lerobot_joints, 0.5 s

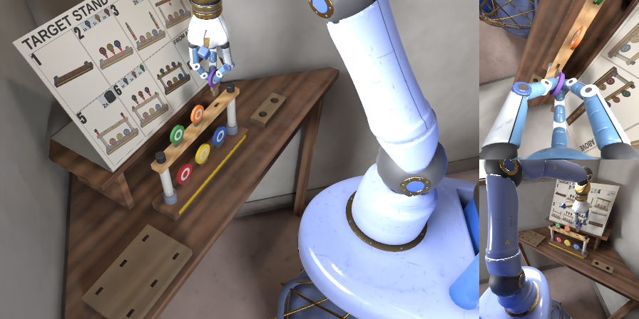R joints 0 25 -43 91 18 72 -21, 450 -243 1056, -1 1 -100, 90 -43 -1, 0, tips 0 -12 146, 4 4 145, -5 4 145. Torso joints 525. Base. Camera 286 490 1620, 9 -65 -75, -99 -13 -1
{"j1.pos": -0.1, "j2.pos": 24.6, "j3.pos": -43.2, "j4.pos": 91.4, "j5.pos": 17.8, "j6.pos": 71.8, "j7.pos": -20.9, "grip.pos": 0, "thumb_x.pos": 0.0, "thumb_y.pos": -11.8, "thumb_z.pos": 145.7, "index_x.pos": 4.4, "index_y.pos": 3.8, "index_z.pos": 145.3, "middle_x.pos": -5.3, "middle_y.pos": 4.2, "middle_z.pos": 144.6, "t1.pos": 524.7, "forward.pos": 0.0, "left.pos": 0.0, "turn_left.pos": 0.0}

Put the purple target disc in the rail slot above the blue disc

{"j1.pos": 0.0, "j2.pos": 25.5, "j3.pos": -42.6, "j4.pos": 93.8, "j5.pos": 18.5, "j6.pos": 68.3, "j7.pos": -21.4, "grip.pos": 24, "thumb_x.pos": 0.0, "thumb_y.pos": 16.6, "thumb_z.pos": 126.0, "index_x.pos": -26.6, "index_y.pos": -15.2, "index_z.pos": 114.3, "middle_x.pos": 25.6, "middle_y.pos": -14.6, "middle_z.pos": 115.1, "t1.pos": 524.7, "forward.pos": 0.3, "left.pos": -0.1, "turn_left.pos": 0.0}
